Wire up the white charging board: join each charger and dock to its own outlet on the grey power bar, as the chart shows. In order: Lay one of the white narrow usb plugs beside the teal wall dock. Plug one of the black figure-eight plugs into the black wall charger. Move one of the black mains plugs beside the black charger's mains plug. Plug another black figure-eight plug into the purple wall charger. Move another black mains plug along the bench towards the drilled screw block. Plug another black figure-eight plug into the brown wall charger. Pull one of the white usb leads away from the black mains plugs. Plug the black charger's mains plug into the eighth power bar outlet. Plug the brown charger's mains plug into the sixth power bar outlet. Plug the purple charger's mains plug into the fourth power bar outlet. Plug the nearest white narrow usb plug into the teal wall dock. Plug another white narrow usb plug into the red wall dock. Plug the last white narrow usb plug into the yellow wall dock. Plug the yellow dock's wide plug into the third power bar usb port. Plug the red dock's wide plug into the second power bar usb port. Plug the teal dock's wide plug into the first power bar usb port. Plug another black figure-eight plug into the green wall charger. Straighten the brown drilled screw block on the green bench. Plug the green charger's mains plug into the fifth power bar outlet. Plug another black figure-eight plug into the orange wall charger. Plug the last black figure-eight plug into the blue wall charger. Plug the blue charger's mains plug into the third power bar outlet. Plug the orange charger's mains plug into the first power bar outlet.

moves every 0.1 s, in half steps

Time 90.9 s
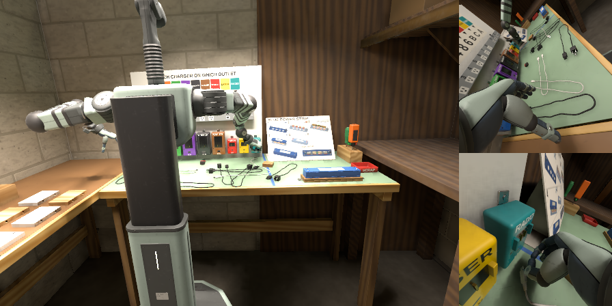C515 R544601620502588548600500495000t515531590i516543592m505536563r492534555e525520546 L341573556500600500407500463081t513510603i518411604m503410605r489410602e306525489

R498498504t500504500
R500498502t500504500
Rt500501499i500499499
Rt500502498i500497498m500500498r500500499
Rm500500497r500500497
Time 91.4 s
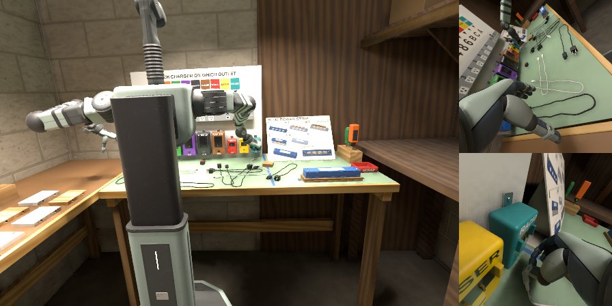C515 R543601621502588548600500495000t514533591i516543591m505536562r492534555e524521546 L341573556500600500407500463081t513510603i518411604m503410605r489410602e306525489

R502498494m500500498
R503488474t500498500i500502500r500500499
R504478454t500492501i499509501m500500501r500500502
R505472442t500489501i498514501m500500502r500500503
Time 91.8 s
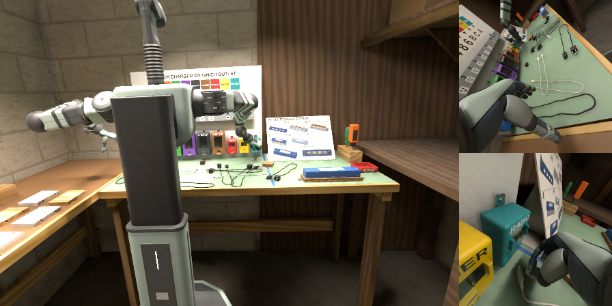C515 R543599618503588548600500495000t514532590i516544591m506536560r492534553e528518544 L341573557500600500407500463081t513510603i518411604m503410605r489410602e306525489

R505472438t500490500i498513500e544478466
R505472440e544484466
R505472442
R505472444i500501500
